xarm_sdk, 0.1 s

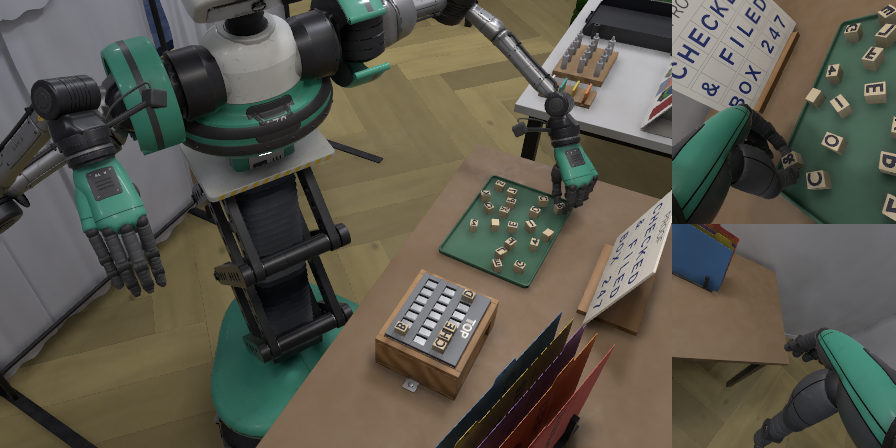R 352 -302 366, 1 0 -100, 100 0 1, 96, tips 15 -12 123, 21 106 124, 4 106 125, -13 107 122, -28 104 102. L 338 559 26, 1 0 -100, -98 20 -1, 4, tips 15 -32 124, 16 -59 125, 7 -43 74, -10 -40 65, -22 -39 59. Base. Camera 983 -316 954, -64 31 -70, 48 88 -5
right.set_servo_cartesian([351.5, -301.6, 365.6, 179.7, 0.1, 89.8])
right.set_gripper_position(850)
right.move_thumb(15.0, -12.1, 123.1)
right.move_index(21.1, 105.7, 124.2)
right.move_middle(4.0, 106.3, 125.3)
right.move_ring(-12.5, 106.7, 121.6)
right.move_little(-28.1, 104.4, 102.2)
left.set_servo_cartesian([338.3, 558.8, 26.4, -179.4, 0.2, -101.7])
left.set_gripper_position(39)
left.move_thumb(15.3, -31.9, 124.1)
left.move_index(15.8, -59.3, 125.1)
left.move_middle(6.6, -43.3, 74.0)
left.move_ring(-9.9, -40.4, 65.4)
left.move_little(-21.5, -39.1, 59.0)
base.move(0.0, 0.0, 0.0)

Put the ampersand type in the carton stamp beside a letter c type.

right.set_servo_cartesian([351.8, -301.5, 365.7, 179.7, 0.1, 89.8])
right.move_thumb(14.9, -12.0, 123.1)
right.move_index(21.1, 105.6, 124.3)
right.move_middle(3.9, 106.3, 125.3)
right.move_ring(-12.6, 106.7, 121.6)
left.set_servo_cartesian([338.4, 558.9, 26.2, -179.4, 0.2, -101.7])
left.set_gripper_position(0)
left.move_thumb(16.3, -44.9, 120.1)
left.move_index(17.7, -47.9, 120.7)
left.move_middle(6.6, -43.3, 71.4)
left.move_ring(-9.9, -40.4, 62.8)
left.move_little(-20.5, -39.1, 56.2)
